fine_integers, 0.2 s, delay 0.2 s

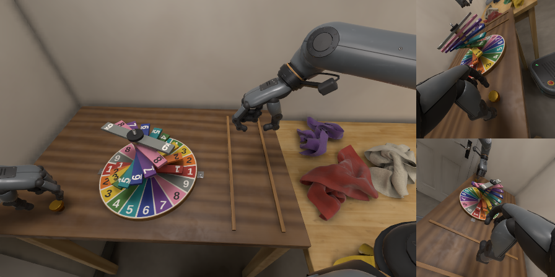R 442 -214 191, -14 2 -99, 36 93 -3, 24, tips 17 19 107, 26 74 109, 6 44 75, -13 41 66. L 437 356 61, 0 1 -100, -31 95 1, 33, tips 17 -10 124, 26 -77 125, 6 -43 75, -13 -40 67. Base. Camera 128 -18 524, 67 -15 -73, -22 -98 0
44210,-21390,19086,-5459,-29531,77,2391,1705,1863,10745,2647,7436,10950,560,4371,7482,-1315,4063,6629,43720,35592,6083,4921,-31003,-171,3350,1682,-1034,12356,2630,-7728,12475,560,-4340,7485,-1312,-4033,6659,0,0,0

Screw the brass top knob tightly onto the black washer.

44204,-21402,19086,-5459,-29531,74,2404,1771,1857,10782,2699,7427,10956,560,4379,7417,-1332,4062,6640,43884,35285,5685,4921,-31011,-176,2821,1696,-1679,12341,2619,-7201,12475,560,-4406,7365,-1306,-4078,6566,1,0,3
